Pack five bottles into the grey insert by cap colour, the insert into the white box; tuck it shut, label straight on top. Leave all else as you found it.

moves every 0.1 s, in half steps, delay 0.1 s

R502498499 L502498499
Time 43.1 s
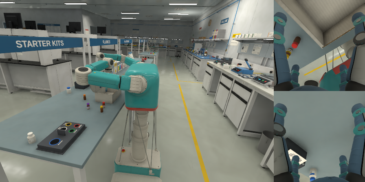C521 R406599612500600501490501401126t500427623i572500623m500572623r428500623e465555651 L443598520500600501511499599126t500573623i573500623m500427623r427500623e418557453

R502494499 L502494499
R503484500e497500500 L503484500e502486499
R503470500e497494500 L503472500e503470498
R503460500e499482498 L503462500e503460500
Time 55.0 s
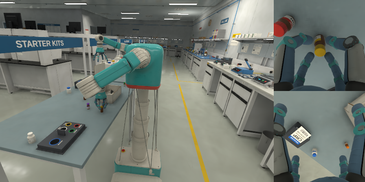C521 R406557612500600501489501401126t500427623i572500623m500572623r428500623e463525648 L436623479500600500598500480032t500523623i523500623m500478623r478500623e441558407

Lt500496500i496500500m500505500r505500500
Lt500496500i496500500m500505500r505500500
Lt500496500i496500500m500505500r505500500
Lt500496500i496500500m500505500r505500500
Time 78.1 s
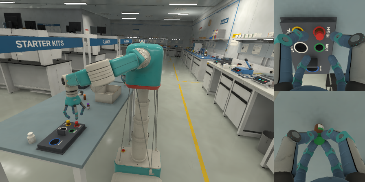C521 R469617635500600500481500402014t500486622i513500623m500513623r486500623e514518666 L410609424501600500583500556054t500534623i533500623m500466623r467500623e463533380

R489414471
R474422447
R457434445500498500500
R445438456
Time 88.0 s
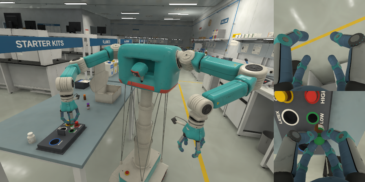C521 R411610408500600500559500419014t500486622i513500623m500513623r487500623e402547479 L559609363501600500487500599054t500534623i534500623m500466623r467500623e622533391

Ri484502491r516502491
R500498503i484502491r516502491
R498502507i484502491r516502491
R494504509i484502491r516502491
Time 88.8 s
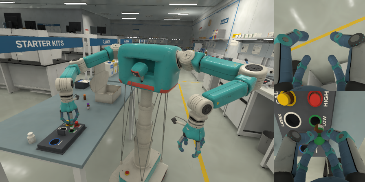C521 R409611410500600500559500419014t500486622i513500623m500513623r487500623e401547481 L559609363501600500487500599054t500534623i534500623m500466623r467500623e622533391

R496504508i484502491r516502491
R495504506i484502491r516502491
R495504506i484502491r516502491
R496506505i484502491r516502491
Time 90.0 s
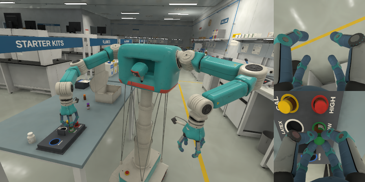C521 R408618412500600500559500419014t500486622i513500623m500513623r487500623e400550482 L559609363501600500487500599054t500534623i534500623m500466623r467500623e622533391

R501508502i484502491r516502491
R501510502i484502492r516502492
R500510500i484502492r516502492
R500508500i484502491r516502491
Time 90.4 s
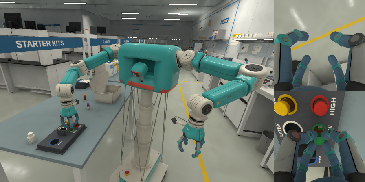C521 R408620412500600500559500419014t500486622i513500623m500513623r486500623e401552482 L559609363501600500487500599054t500534623i534500623m500466623r467500623e622533391

R501508502i484502491r516502491
Ri484502491r516502491
R501500502i484502491r516502491
Ri484502491r516502491
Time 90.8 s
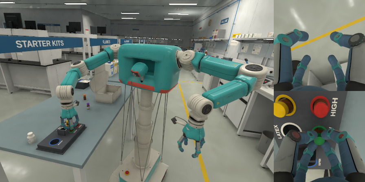C521 R408622412500600500559500419014t500486622i513500623m500513623r487500623e402553482 L559609363501600500487500599054t500534623i534500623m500466623r467500623e622533391

Ri484502491r516502491
Rt500508496i486502493m500486493r514502493
Rt500504498i494501497m500494497r506501497
R501494502t500499500i501500500m500501500r499500500
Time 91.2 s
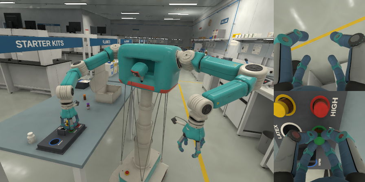C521 R408622412500600500559500419014t500486622i513500623m500513623r486500623e402553482 L559609363501600500487500599054t500534623i534500623m500466623r467500623e622533391

Rt500498500i502500500m500502500r498500500
R501492502t500497500i503500500m500503500r497500500
R501484502t500496500i504500500m500503500r496500500
R501470502t500490500i511500500m500510500r490500500
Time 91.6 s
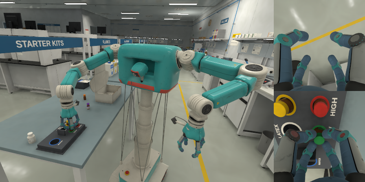C521 R408621412500600500559500419020t500483623i516500623m500516623r484500623e402553482 L559609363501600500487500599054t500534623i534500623m500466623r467500623e622533391

R500446503t500484500i517500500m500517500r483500500e486470501
R500420503r486500500e479456505
R494406515t500492500
R487406532
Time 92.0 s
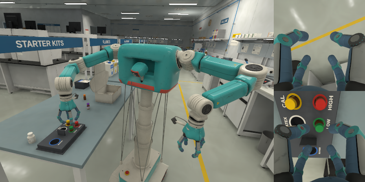C521 R407608412500600500559500419050t500468623i531500623m500531623r469500623e399547483 L559609363501600500487500599054t500534623i534500623m500466623r467500623e622533391

R474428559
R464458582r499500500
R457484597
R457496599
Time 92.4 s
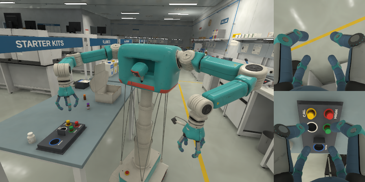C521 R401596426500600500558500419054t500466623i534500623m500534623r467500623e389540495 L559609363501600500487500599054t500534623i534500623m500466623r467500623e622533391

R457502599
R455504598502502499500
R455504598
R455502598e488472598
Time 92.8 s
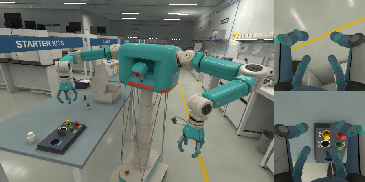C521 R391597447500600500558500418054t500466623i534500623m500534623r466500623e382538516 L559609363501600500487500599054t500534623i534500623m500466623r467500623e622533391

R455502601e494464596
R457504599500500500500
R455504598
R454502596500502500500
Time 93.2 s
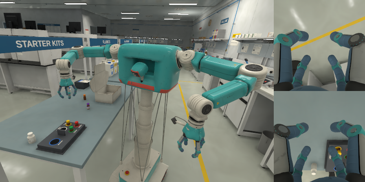C521 R381598469500600500558500418054t500466623i534500623m500534623r466500623e381531537 L559609363501600500487500599054t500534623i534500623m500466623r467500623e622533391

R455502598
R455502598
R455502598
R455502598
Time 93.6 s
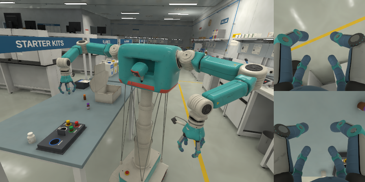C521 R371598490500600500557500418054t500466623i534500623m500534623r466500623e384521555 L559609363501600500487500599054t500534623i534500623m500466623r467500623e622533391

R454502599498502501500
R455502598
R455504598
R454504596
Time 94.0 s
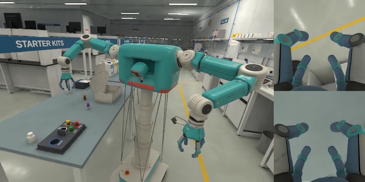C521 R361599511500600500557500418054t500466623i534500623m500534623r466500623e391510565 L559609363501600500487500599054t500534623i534500623m500466623r467500623e622533391

R454504599
R455502598
R455502598500502500500
R454502599
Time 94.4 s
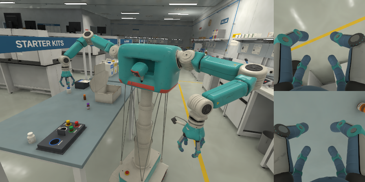C521 R351600533500600500557500418054t500466623i534500623m500534623r466500623e395503569 L559609363501600500487500599054t500534623i534500623m500466623r467500623e622533391

R454504599
R455504598
R459504593
R462502583
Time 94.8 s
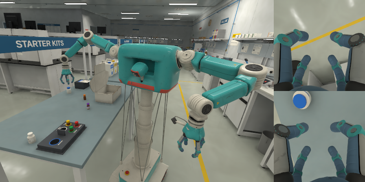C521 R341601554500600500556500417054t500466623i534500623m500534623r466500623e396502570 L559609363501600500487500599054t500534623i534500623m500466623r467500623e622533391

R472502563
R481500541500500503500
R491498522
hold
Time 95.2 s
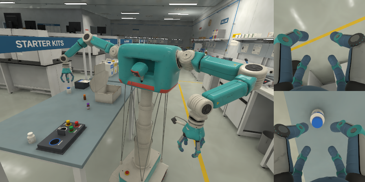C521 R336602566500600500556500417054t500466623i534500623m500534623r466500623e394506570 L559609363501600500487500599054t500534623i534500623m500466623r467500623e622533391

hold
hold
hold
hold
